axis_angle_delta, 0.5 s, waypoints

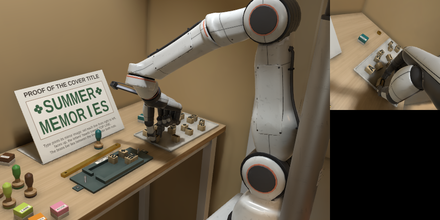R 522 -98 32, 1 -3 -100, 20 -98 4, 9, tips 22 44 176, 22 87 178, 9 62 100, -14 57 89, -30 56 80. Base. Camera -209 731 571, 60 -71 -37, -75 -66 5

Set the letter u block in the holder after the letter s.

position: 0.0 0.1 1.0; gripper: 0.0; thumb: 0.1 0.9 -0.2; index: 0.1 -0.8 -0.2; middle: 0.0 0.0 -0.7; ring: 0.0 0.2 -0.7; little: 0.0 0.2 -0.6
base: 0.0 0.0 0.0
